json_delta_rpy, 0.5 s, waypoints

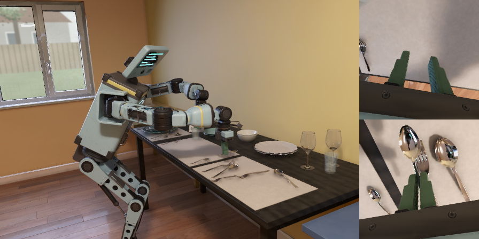R 643 -360 79, 1 1 -100, 37 -93 0, 5. L 516 31 130, -20 -9 -98, 40 -92 0, 32. Base. Camera 466 -1789 566, -3 98 -21, 100 2 -7

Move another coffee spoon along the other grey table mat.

{"right": {"position": {"x": 0.2, "y": -0.9, "z": -0.4}, "rotation": {"roll": 0.1, "pitch": 0.0, "yaw": 0.0}, "grip": 0.00}, "left": {"position": {"x": 0.1, "y": -1.0, "z": -0.4}, "rotation": {"roll": 0.1, "pitch": 0.0, "yaw": 0.0}}, "base": {"forward": 44.3, "left": -72.7, "turn_left": -2.8}}
